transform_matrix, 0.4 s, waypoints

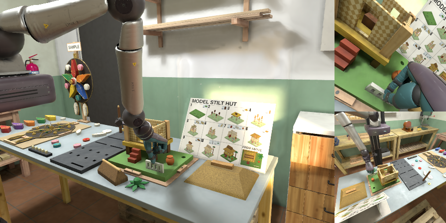R 438 -201 56, 0 0 -100, 100 -2 0, 0, tips 14 39 126, 17 49 125, 7 44 69, -10 41 61, -21 40 56. Base. Camera -244 -718 455, 82 53 -23, 54 -84 -4
matrix: 0.023 1.000 0.003 0.438 1.000 -0.023 0.004 -0.201 0.004 0.003 -1.000 0.056; gripper: 0.000; thumb: 0.014 0.039 0.126; index: 0.017 0.049 0.125; middle: 0.007 0.044 0.069; ring: -0.010 0.041 0.061; little: -0.021 0.040 0.056
base: 0.000 0.000 0.000

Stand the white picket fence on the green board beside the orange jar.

matrix: 0.024 1.000 -0.002 0.437 1.000 -0.024 0.005 -0.201 0.005 -0.002 -1.000 0.067; thumb: 0.016 0.049 0.122; index: 0.018 0.046 0.123; middle: 0.007 0.044 0.070; ring: -0.010 0.041 0.062; little: -0.021 0.039 0.056
base: -0.001 0.000 0.000
